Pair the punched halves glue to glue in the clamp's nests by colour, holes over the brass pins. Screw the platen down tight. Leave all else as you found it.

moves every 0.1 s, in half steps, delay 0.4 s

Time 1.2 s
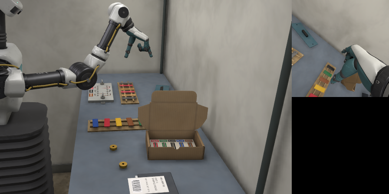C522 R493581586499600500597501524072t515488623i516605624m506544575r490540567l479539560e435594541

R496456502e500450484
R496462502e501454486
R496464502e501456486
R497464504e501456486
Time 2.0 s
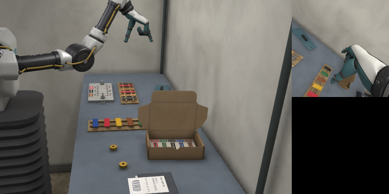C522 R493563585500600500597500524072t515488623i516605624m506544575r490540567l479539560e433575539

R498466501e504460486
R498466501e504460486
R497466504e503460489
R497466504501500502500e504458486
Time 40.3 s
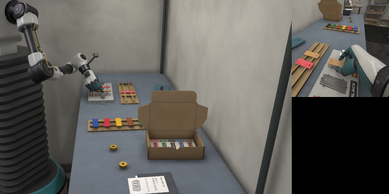C522 R440652652559581507514498401012t516528624i515565625m506544567r490541559l478540554e369612603

Rt500499500i500501500r500500499
Rt500496500i500503500r500500499
Rt499495500i500503500
hold
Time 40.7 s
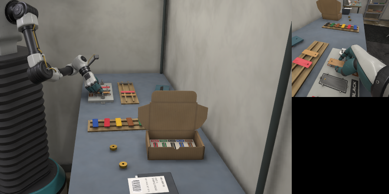C522 R440655652558581506512498401012t516528625i515565625m506544567r490541560l478540554e367614604

Ri500500499
Rt499496500
hold
Rt499496500
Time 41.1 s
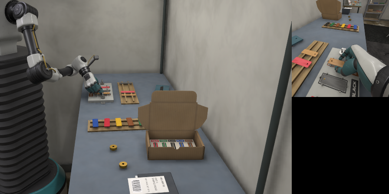C522 R440656652559581506512498401015t517526624i515569625m506544567r490541559l478540554e367614605

Rt498497500
Ri500500501
Rt498497501
hold
R502486499
R507464501498500501500
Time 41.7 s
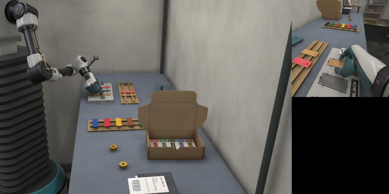C522 R440656652559581506512498401018t516523624i515569625m506544567r490541559l478540554e367614605

R530456509498500505500t499498500i500501500m500500501r500500502l500500501
R563470520498500513500t500500499i500502500m500499503l500500502
R591488528497502520500i500503500m500499504l500500503
R602496533498502522500m500499504r500500502l500500502
R602496533498502522500i500502500m500500502l500500502
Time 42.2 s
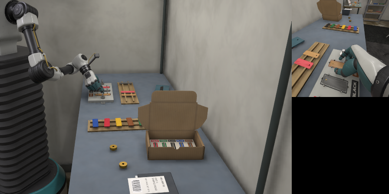C522 R441652652558581505512498401021t515521625i515569625m506544568r490541559l478540554e369613604

R601496531497502520500m500500502r500500502
R597498531497502520500t500499500i500501500m500501502r500500502
R592500529497500520500l501500501
R573498524497500515500r500500502
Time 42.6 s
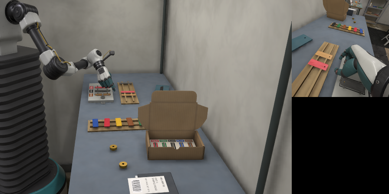C522 R459650658547588503512498401021t515521624i515572625m506543572r490541562l478540557e384610613

R539498513498500508500
R509498504r500499501l500499501
Rr500499501
hold
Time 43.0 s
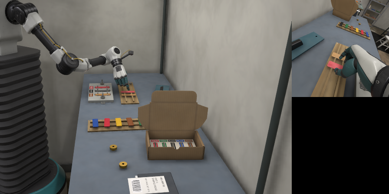C522 R480650665532595501510497401023t515520624i515573625m506544574r490541564l479540558e396609639

R496498497
hold
hold
hold
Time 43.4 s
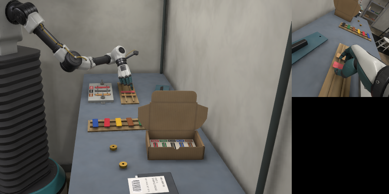C522 R482650666531595500511497401023t515520624i515573625m506544574r490540566l478539559e397608643

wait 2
R495496496
hold
R494496494
hold
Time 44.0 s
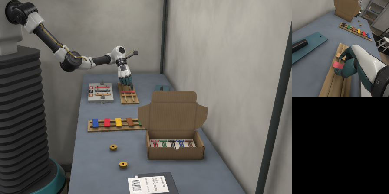C522 R482651666531595500511497401023t515520624i515573625m506544574r490540566l478539559e397608643

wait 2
R501508497500500504500
R507518496500500509500
R509524495501500511500
R504522495500500509500
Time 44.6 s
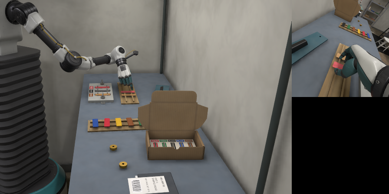C522 R482650666531595500511497401023t515520624i515573625m506544574r490540566l478539559e397608642

R500518496
R496512497
R495506496
hold
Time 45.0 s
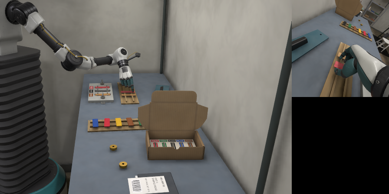C522 R484655666525597500511497401023t515520624i515573625m506544574r490540566l478539559e398607647

hold
hold
R495496496t500505500i499494500
Rt500511500i500488500
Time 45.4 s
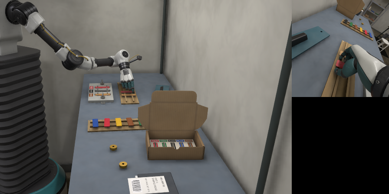C522 R484657666524597500511497401023t515520624i515573625m506544574r490540566l478539559e398607648

Rt500511500
Rt500503500i500496499
Rt501506499i501493498m500500498r500500498l501500498
Rt501507498i501492497m500500497r500500497
Rt501509498i501492498l501501497
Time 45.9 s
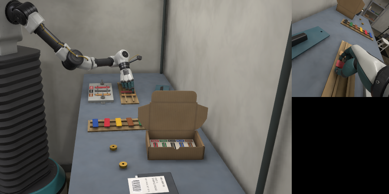C522 R484657666524597500511498401013t515526624i515566626m506544574r490540566l478539559e398607648

Rt501509498i501492498m500500497r500500497
Rm500500497r500500497l500500498
Rm500500497l500500498
Rm500500497r500500497l500500498
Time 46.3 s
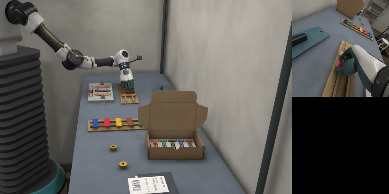C522 R484657666524597500511497401011t515527624i515564625m506544571r490540563l479540557e398607648

hold
R499488498501498490500t500508498i501494498m500500497r500501497l500501498
R509474500503496476500t500507499i501494499m500500497
R516464500504496466500t500506499i501495499r499501499
R516462500506496460500m500501500r499501500
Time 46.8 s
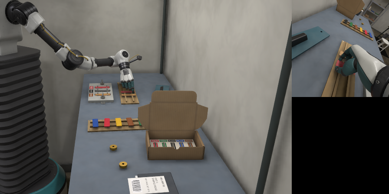C522 R484657666524597500511497401011t515527624i515564625m506544568r491540560l479540555e398607648

R509472500506496460500t501505499m500500501l500500501
R499488498506498460500i500495499m500500502r500501501
R492500498506500460500r500500501
R489504497507500459500m500500502r500500501l501499501
